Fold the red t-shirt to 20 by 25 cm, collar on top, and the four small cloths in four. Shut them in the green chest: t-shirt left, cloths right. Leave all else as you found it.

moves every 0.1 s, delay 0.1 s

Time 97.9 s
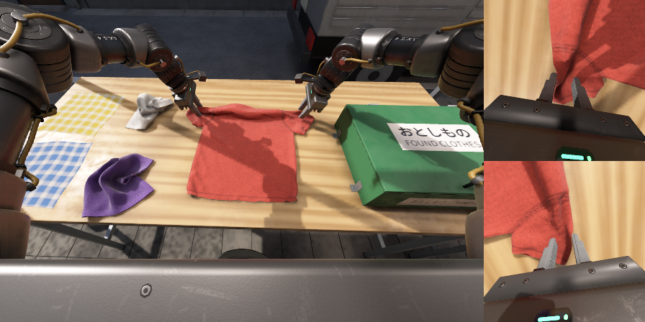C556 R559625392479596521503479598030e599537324 L456625395527594519497520402030e412537327 E500556

hold
R500496505503500500500 L500496505503500500500
R500491511505500500500 L500492511506500500500
R500484518508500500500 L500485518509499500500
R500478522511500500500 L501479522511499500500
R499473521513500500500e505487496 L502473521512500499500
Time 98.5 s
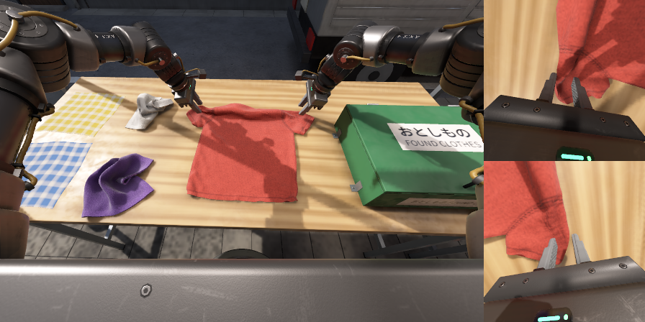C556 R558622396479594526503474596030e599537324 L456622399527593525497527404030e411536327 E500556

R498471517511500500500 L502471517510500499500
R498471509 L501471509
R499471502501500500500 L500471502501500500500
R499471496498500500500 L500471496498500500500
R499471491497500500500 L500470492497500500500
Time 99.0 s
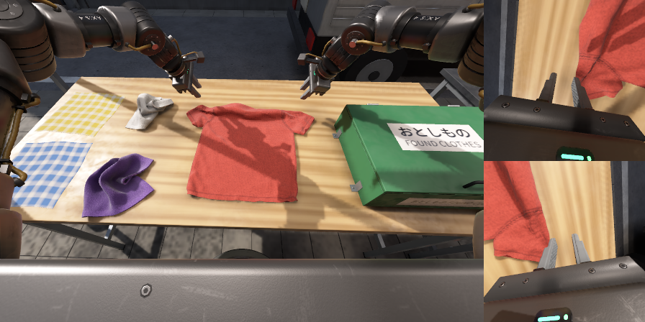C556 R558608403480590539503461592030e600530322 L456609406527589537498539408030e410529325 E500556

R499471486497500500500 L500471485497500501500
R500472482497500500500 L500472482497500501500
R500477483497500500500 L500478483
R500485486 L499485487498500500500
R500494493 L499494492
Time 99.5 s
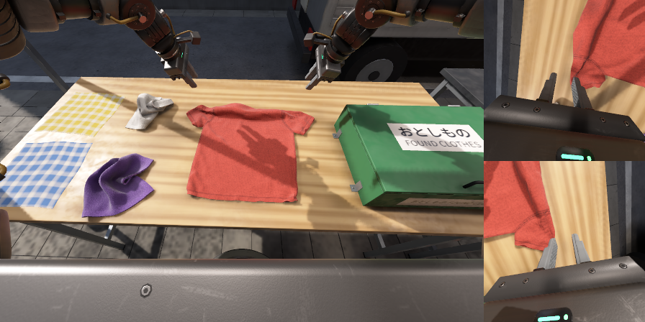C556 R558594396479591535503465594030e602521319 L456594399527590533498535406030e408519322 E500556

hold
R500501500
hold
hold
R499500497499498499500e498495499 L500500497499498500500
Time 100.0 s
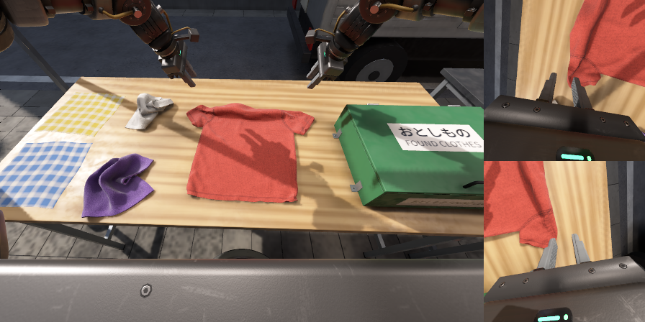C556 R558593394480592534503466594030e603519317 L456593397527591532498534406030e407517321 E500556

R499500494499495498503 L500500493498494500503
R498500490498491498500 L501500489496490501500
R498500486498489497500 L501500485495488501504
R497501483497487497500 L502501482494487501500
R496502481497486496503 L501502479494485501500
